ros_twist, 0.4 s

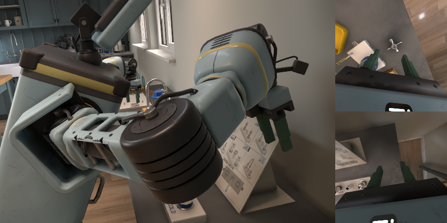R 464 -359 316, 29 -7 -95, 1 -100 8, 48. L 300 788 151, 0 -2 -100, -70 72 -1, 60. Base. Camera 118 -865 570, 22 93 -29, 97 -25 -7

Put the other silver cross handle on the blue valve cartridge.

right_twist: {linear: {x: 0.000, y: 0.000, z: 0.000}, angular: {x: 0.00, y: 0.00, z: 0.00}}
right_gripper: {position: 0.048}
left_twist: {linear: {x: -0.002, y: 0.049, z: -0.167}, angular: {x: 0.01, y: 0.00, z: 0.08}}
left_gripper: {position: 0.060}
cmd_vel: {linear: {x: 0.000, y: 0.000}, angular: {z: 0.000}}
